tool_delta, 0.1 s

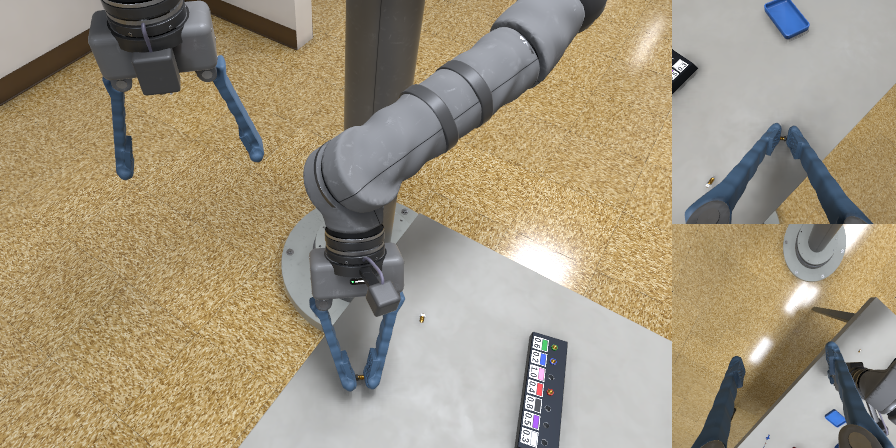R -157 402 406, 0 100 0, 98 0 19, 124. L 29 604 240, 5 87 -50, -100 0 -10, 10. Camera 628, 0 79 61, 100 0 0

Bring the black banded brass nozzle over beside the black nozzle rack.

R500500500 L509475478491500516499
